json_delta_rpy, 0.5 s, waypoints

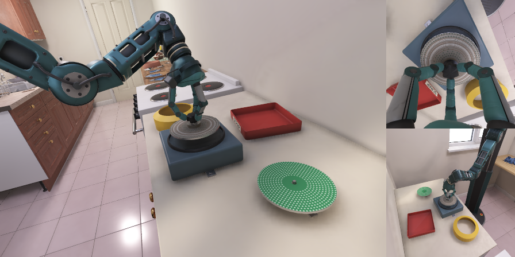R 497 -245 1035, 0 0 -100, 35 94 0, 31, tips 0 -24 152, 20 12 153, -20 12 152. Base. Camera 39 -554 1263, 74 51 -45, 50 -85 -15

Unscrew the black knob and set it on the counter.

{"arm": {"position": {"x": -0.3, "y": -0.3, "z": 0.5}, "rotation": {"roll": 0.1, "pitch": -0.2, "yaw": 61.3}, "grip": 0.10, "thumb": {"thumb_x": 0.0, "thumb_y": 13.8, "thumb_z": -6.2}, "index": {"index_x": -19.7, "index_y": -11.1, "index_z": -11.2}, "middle": {"middle_x": 18.7, "middle_y": -10.6, "middle_z": -10.1}}, "base": {"forward": -0.1, "left": 0.0, "turn_left": 0.0}}
